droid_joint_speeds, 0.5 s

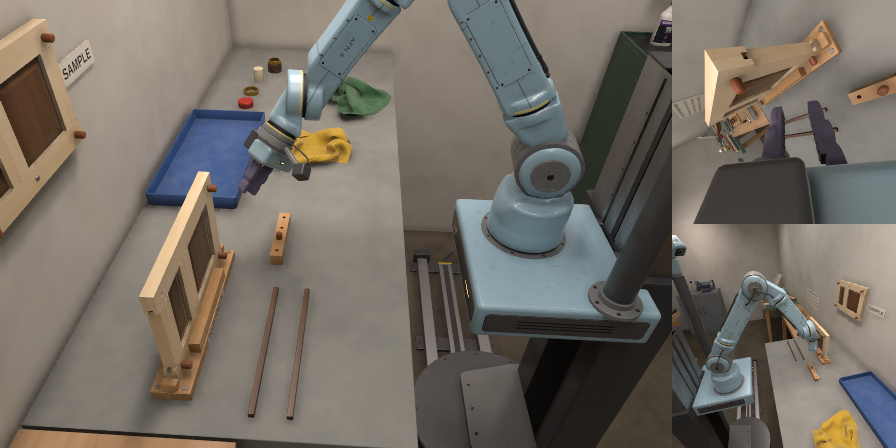R joints 6 28 6 116 79 27 -55, 606 66 190, 52 42 -74, -34 -70 -63, 24. Torso joints 582. Base. Camera 408 843 745, 3 -77 -63, -100 -6 2

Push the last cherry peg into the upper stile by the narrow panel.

[0.04, 0.19, -0.20, -0.06, -0.48, 0.48, 0.98, 0.66, 0.000, 0.000, 0.000, 0.000]
